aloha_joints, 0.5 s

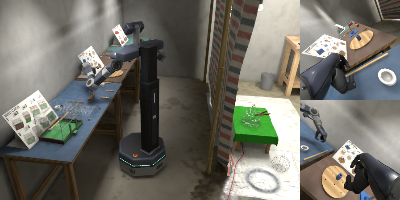R joints 79 69 -64 90 107 -65 -41, 520 -320 260, 31 28 -91, 67 61 42, 14, tips 17 27 107, 18 67 108, 6 44 74, -10 40 66, -22 39 60. L joints 38 52 -62 79 71 -60 -33, 584 92 106, 13 -18 -97, -56 79 -23, 13, tips 18 -27 107, 17 -67 108, 6 -44 75, -10 -41 66, -21 -39 59. Torso joints 588. Base. Camera -1596 1728 1185, 58 -68 -46, -76 -65 -1
[0.670, 0.905, -1.090, 1.386, 1.243, -1.052, -0.572, 0.13, 0.018, -0.027, 0.107, 0.017, -0.067, 0.108, 0.006, -0.044, 0.075, -0.010, -0.041, 0.066, -0.021, -0.039, 0.059, 1.372, 1.205, -1.125, 1.571, 1.859, -1.137, -0.723, 0.14, 0.017, 0.027, 0.107, 0.018, 0.067, 0.108, 0.006, 0.044, 0.074, -0.010, 0.040, 0.066, -0.022, 0.039, 0.060, 0.588, 0.000, 0.000, 0.000]

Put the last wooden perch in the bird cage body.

[0.420, 0.933, -1.107, 1.141, 1.235, -0.933, -0.608, 0.13, 0.018, -0.028, 0.107, 0.017, -0.066, 0.108, 0.006, -0.044, 0.075, -0.010, -0.041, 0.066, -0.021, -0.039, 0.060, 1.373, 1.207, -1.123, 1.573, 1.861, -1.138, -0.720, 0.15, 0.017, 0.027, 0.107, 0.018, 0.067, 0.108, 0.006, 0.044, 0.074, -0.010, 0.041, 0.066, -0.021, 0.039, 0.060, 0.588, 0.000, 0.000, 0.000]
